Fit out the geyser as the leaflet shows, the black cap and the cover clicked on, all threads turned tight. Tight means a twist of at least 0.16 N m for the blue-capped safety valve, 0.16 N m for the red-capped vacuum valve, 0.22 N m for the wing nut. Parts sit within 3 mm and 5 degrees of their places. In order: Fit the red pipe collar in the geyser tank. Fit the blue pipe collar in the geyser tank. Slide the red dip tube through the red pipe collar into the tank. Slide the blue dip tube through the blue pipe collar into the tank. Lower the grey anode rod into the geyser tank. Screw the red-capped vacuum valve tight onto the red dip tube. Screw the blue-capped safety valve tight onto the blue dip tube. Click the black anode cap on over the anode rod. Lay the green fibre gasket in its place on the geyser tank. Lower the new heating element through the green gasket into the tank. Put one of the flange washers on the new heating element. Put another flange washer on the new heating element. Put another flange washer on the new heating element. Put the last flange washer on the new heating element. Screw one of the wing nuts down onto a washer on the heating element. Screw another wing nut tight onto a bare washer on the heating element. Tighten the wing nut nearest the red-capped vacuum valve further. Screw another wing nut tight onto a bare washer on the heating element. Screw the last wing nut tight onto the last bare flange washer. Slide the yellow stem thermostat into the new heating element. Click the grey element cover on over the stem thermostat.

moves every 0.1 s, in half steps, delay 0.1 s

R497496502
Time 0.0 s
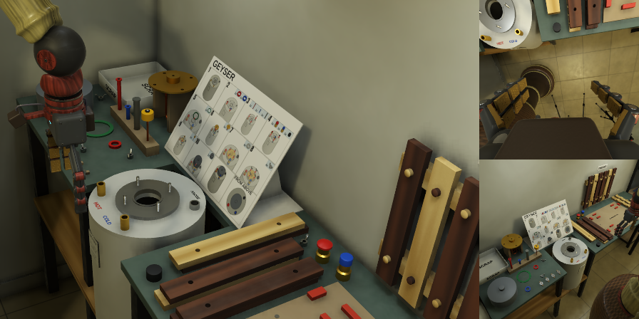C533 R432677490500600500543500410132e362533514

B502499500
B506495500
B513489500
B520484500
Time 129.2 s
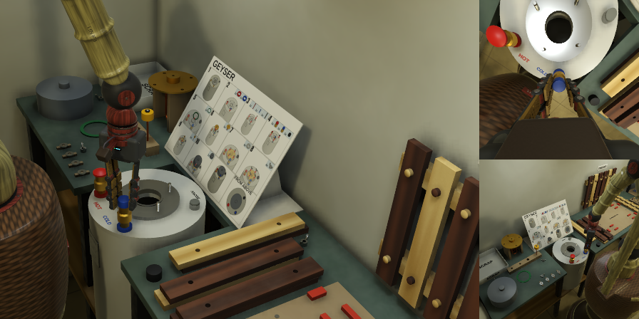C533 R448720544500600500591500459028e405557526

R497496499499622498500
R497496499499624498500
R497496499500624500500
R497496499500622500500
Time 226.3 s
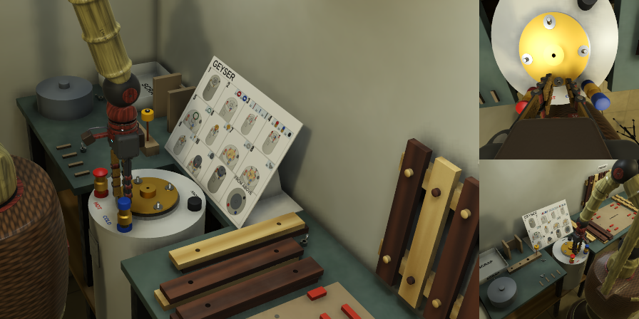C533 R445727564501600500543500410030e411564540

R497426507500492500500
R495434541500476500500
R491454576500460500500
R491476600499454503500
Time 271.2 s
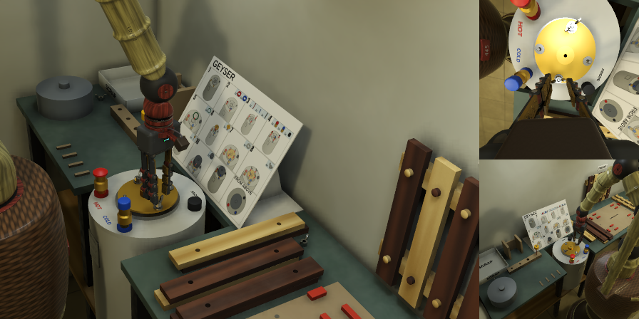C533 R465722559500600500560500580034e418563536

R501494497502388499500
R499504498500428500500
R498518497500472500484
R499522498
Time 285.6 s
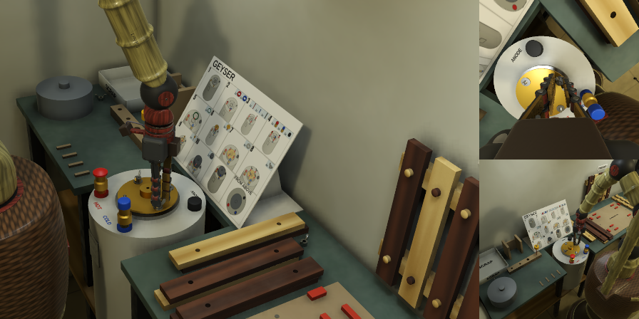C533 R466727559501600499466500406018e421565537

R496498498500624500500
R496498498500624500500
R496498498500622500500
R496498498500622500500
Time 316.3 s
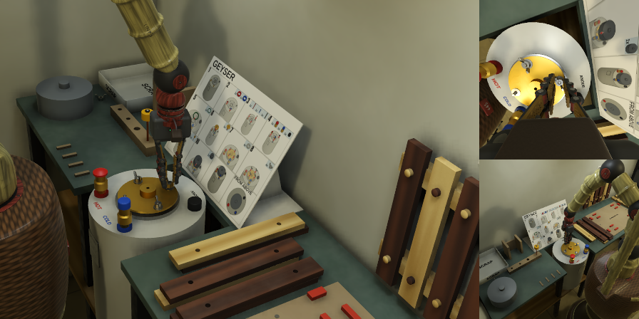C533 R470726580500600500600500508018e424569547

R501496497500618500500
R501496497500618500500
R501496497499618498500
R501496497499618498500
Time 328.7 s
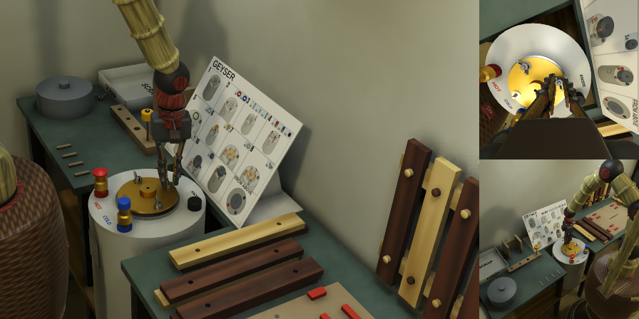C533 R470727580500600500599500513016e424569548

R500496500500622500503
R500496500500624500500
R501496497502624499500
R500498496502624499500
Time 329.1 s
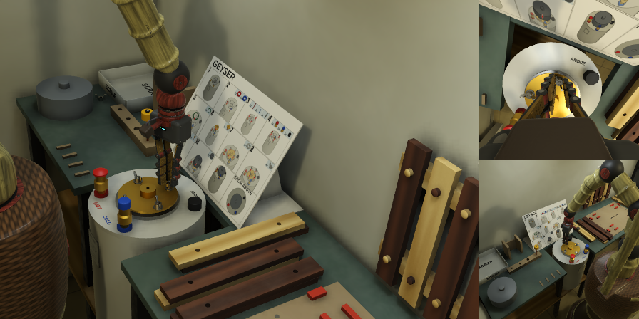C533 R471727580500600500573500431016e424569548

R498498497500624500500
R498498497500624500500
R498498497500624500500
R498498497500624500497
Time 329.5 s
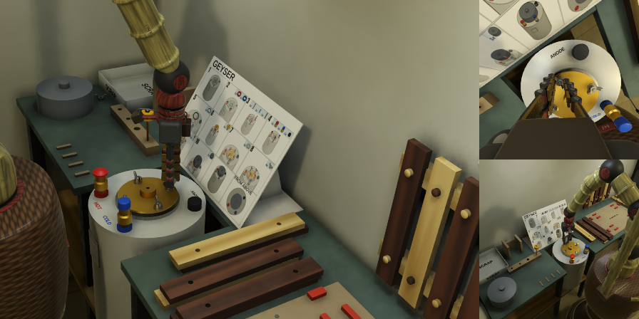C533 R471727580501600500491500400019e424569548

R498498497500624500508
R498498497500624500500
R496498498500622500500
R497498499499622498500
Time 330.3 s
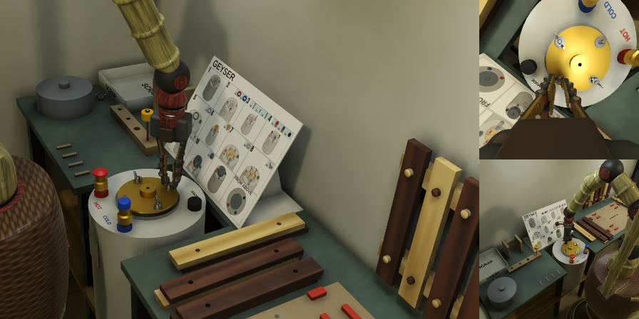C533 R471727580500600500409500541018e424569548

R497498499500550500500
R497496499
hold
R499496498
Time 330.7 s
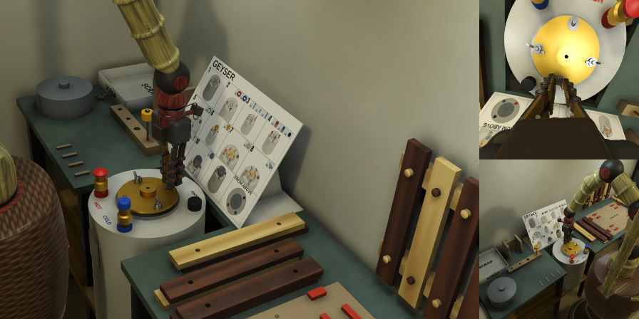C533 R471727580500600500427500569018e424569548

hold
R499490498500472500517
R499480498500426500500
R499476498500392500500
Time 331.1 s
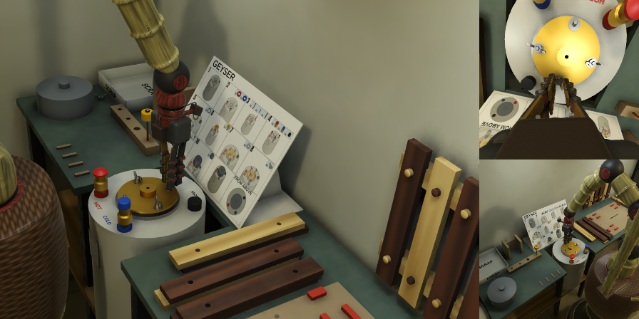C533 R471726580501600500418501557017e423568547

R500482496501380502500
R500488496501378502500
R501494497500378500500
R499496498500376500500
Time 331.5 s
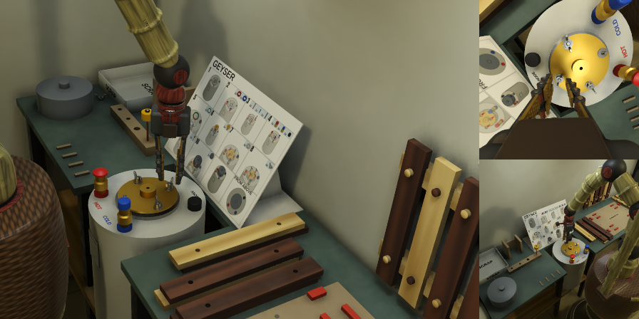C533 R471723580500600500401500486033e422567546

R499498498500376500500
R499496498500378500500
R498498497500378500500
R498496497500378500500
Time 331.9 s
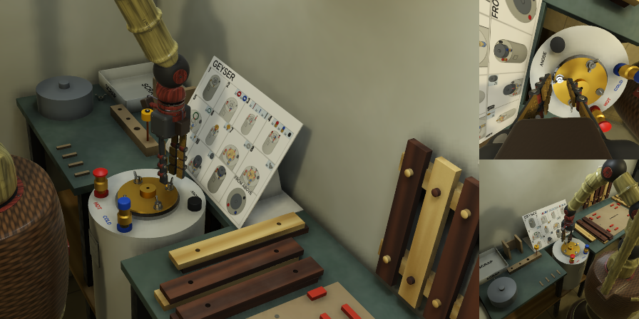C533 R471723580501600500449500414035e422567546

R500498496498378501500
R501496497498378501500
R499494498501378502500
R499498498501404502500
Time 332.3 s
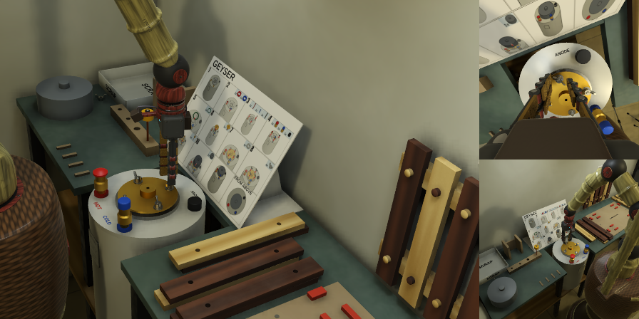C533 R471723580501600500545499411035e422567546

R498512497500452500500
R499524498500486500478
R499526498
R501516497
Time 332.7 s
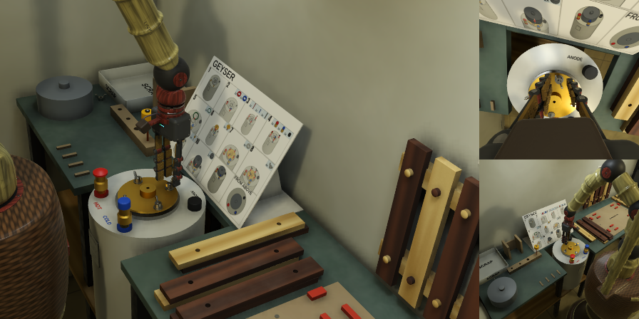C533 R470726580500600500571500430035e423569547

hold
R498498497502528499500
R498496497500576500500
R499496498500610500500
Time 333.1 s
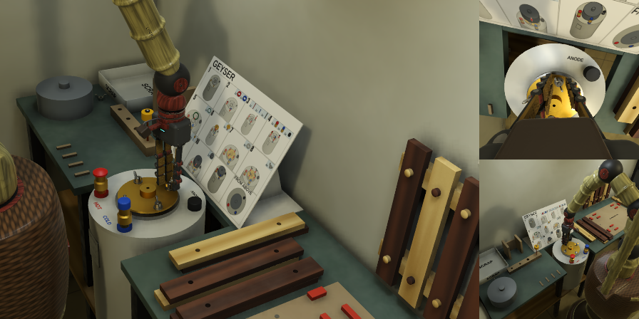C533 R470728580500600500560500420023e425570548

R499498498499622498500
R499498498499624498500
R500496500502622499496
R500496500502622499500
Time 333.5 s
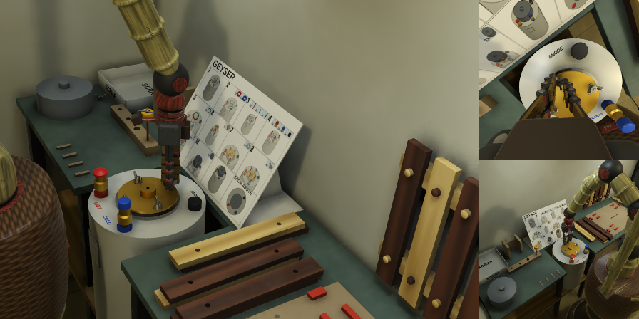C533 R470728580501600499488499401015e425570548

R500496500502624499500
R500496500502624499500
R500496500501624497500
R500496500501624497500
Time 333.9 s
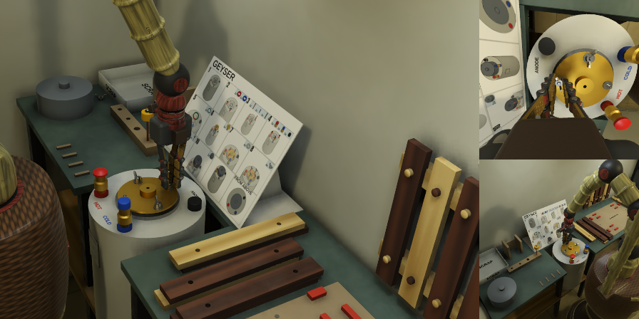C533 R470728580500600500410500456015e425570548

R502496499501624497500
R502496499502602499500
R502496499502564499500
R499496498501532497500
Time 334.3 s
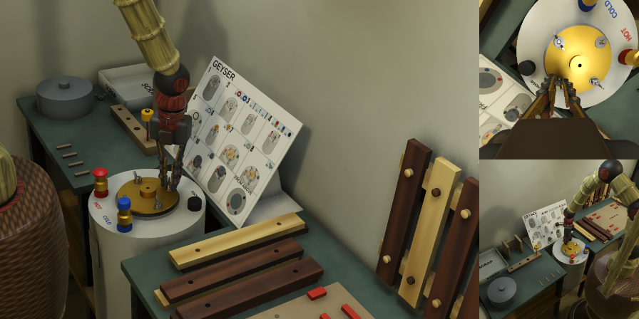C533 R471728580500600500405500532016e425570548

R499496498499514498500
hold
hold
R499496498501504497510
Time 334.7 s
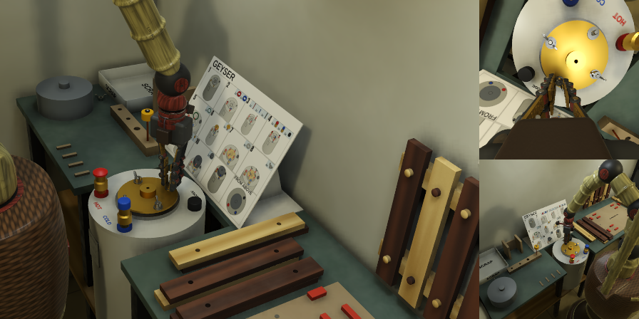C533 R471728580500600500408500539016e425570548

R499496498501504497507
hold
R498496497500502500500
R498498497
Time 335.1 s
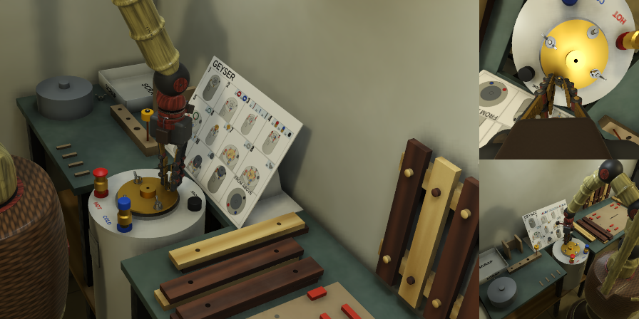C533 R471728580501600500408501540026e425570548

hold
hold
hold
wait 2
R501476497500498500500
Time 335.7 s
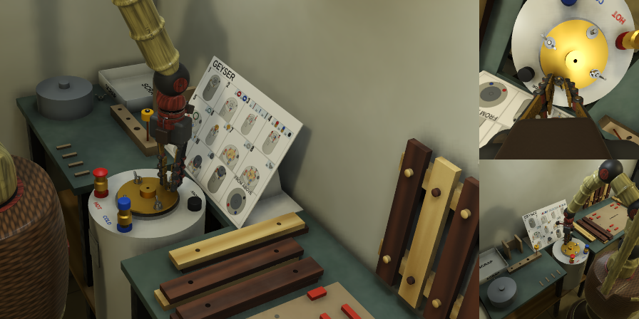C533 R471728580500600500409500541023e425570548

R497452502500494500500
R482434520500472500500
R461432543500450500506
R444444565500438500500
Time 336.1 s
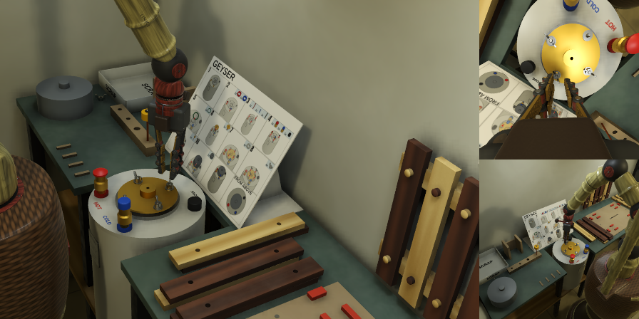C533 R467717585501600500403501522023e416564546

R434462579500438500500
R428478585501442502500
R429486586499444503500
R427490587501446502500
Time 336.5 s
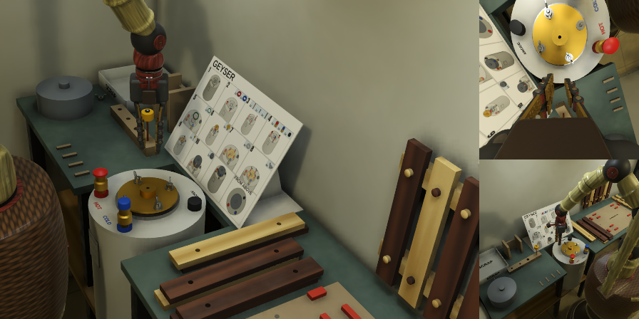C533 R452711602501600499402501480030e408562552

R427492587501448502500
R427496587502450503500
R429498591502452503500
R430498593501452502500
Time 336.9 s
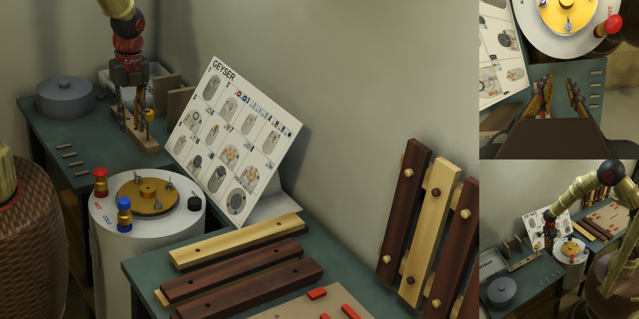C533 R437711622501600499416501446029e402563561

R434498595501450502500
R441498598502448503500
R446498602502448503500
R451500603503448501500
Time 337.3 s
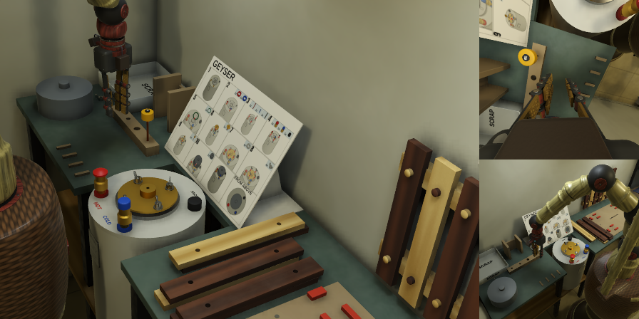C533 R426711640501600499438500421029e399567569

R455500606503450501500
R459498608501450502500
R461498609501448502500
R466500608503448501500
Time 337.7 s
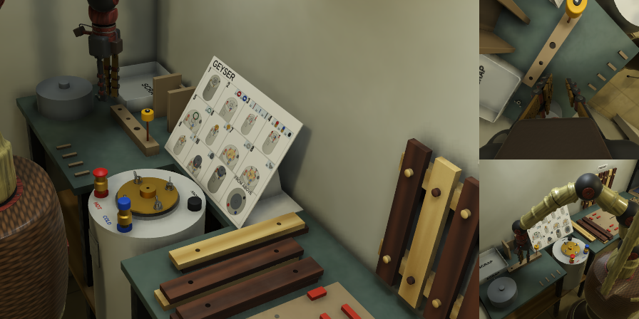C533 R416711666501600499476499403029e394576586

R469502609503448501500
R469506609503448501500
R468510607503446501500
R468518607503444501500
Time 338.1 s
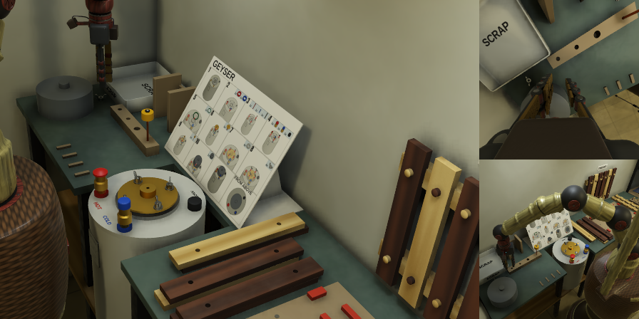C533 R410712686501600499509499400029e393585597

R470524603503444501500
R474536587503450501500
R479542565503458501500
R487538536503472501500
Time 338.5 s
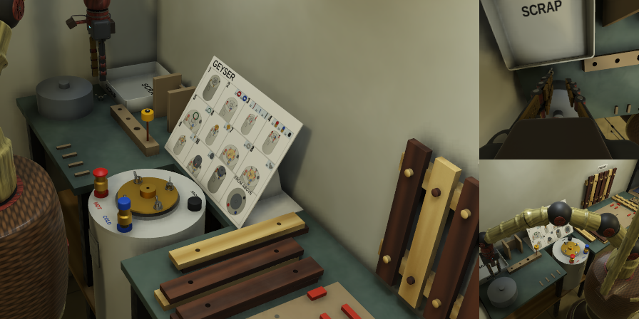C533 R403720708501600499549499413029e390606613

R495528515503484501500
R499516503503492501500
R500510500503496501500
R501504497502498499500
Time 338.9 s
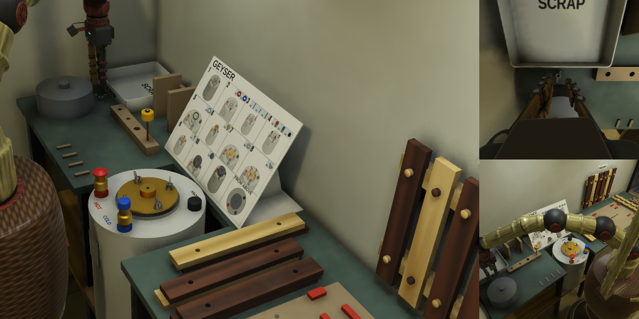C533 R403724711500600500556500417029e390610615

R501502497500498500500
hold
hold
hold
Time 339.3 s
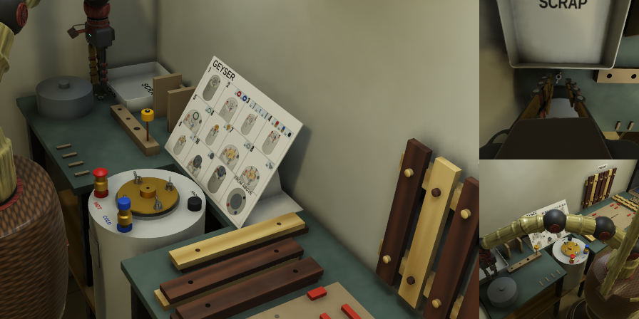C533 R403726711500600500557500418029e390612615

hold
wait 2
R496506498500494500500
R493518497500488500500
R493530497
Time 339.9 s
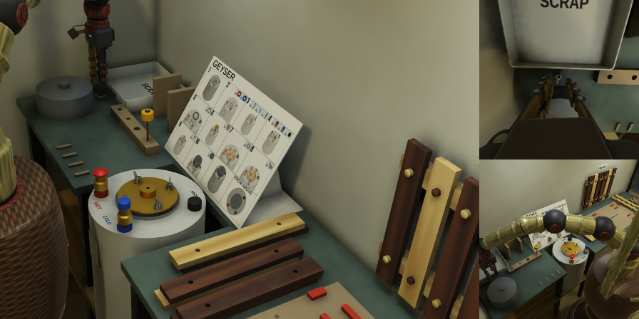C533 R403728711500600500560500420029e390613616

R498536497
R500538496
R500534496
R498528497
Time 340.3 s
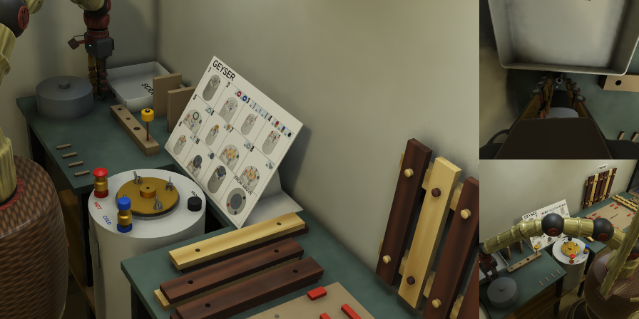C533 R402735711500600500561500421029e390617617

R498520497
R499508498
hold
hold
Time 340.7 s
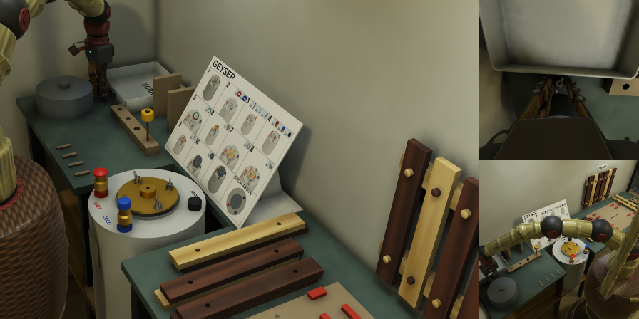C533 R402739711500600500561500421029e390620618

R500496496502500499483
hold
hold
R498496497
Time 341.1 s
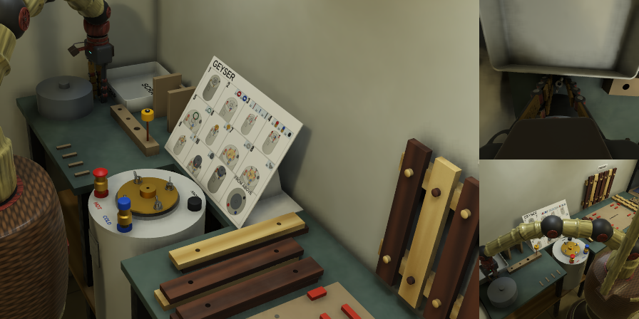C533 R402739711501600501561500421029e390620618

hold
hold
hold
hold
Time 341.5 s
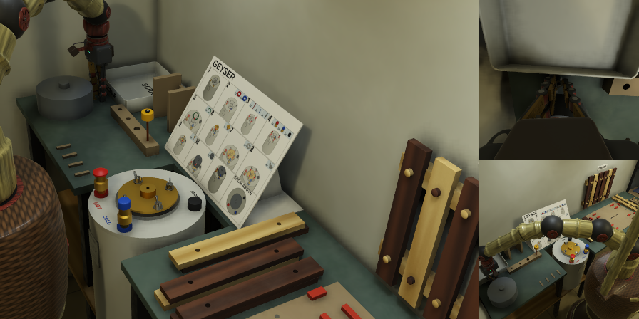C533 R402740711501600501561500421015e390620618

R500494496500500500496
hold
hold
R499496498
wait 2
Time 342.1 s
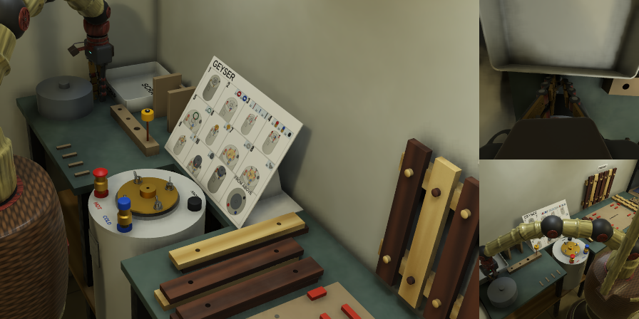C533 R402739711501600500561500421014e390620618

hold
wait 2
R500476496
R500454496500498500500
R500422496500496500500
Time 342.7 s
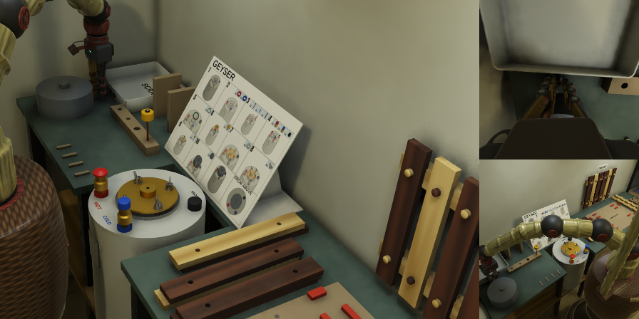C533 R402735711501600501561500421014e390617617

R502408487500494500500
R506396475500488500500
R511398458498482501500
R518408437498478501500
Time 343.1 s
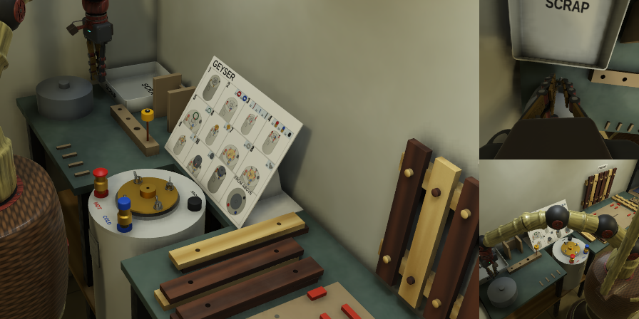C533 R403716706500600501568500427014e390601610

R523422422498476501500
R526436409497474499500
R526448402497474499500
R528460398497474499500
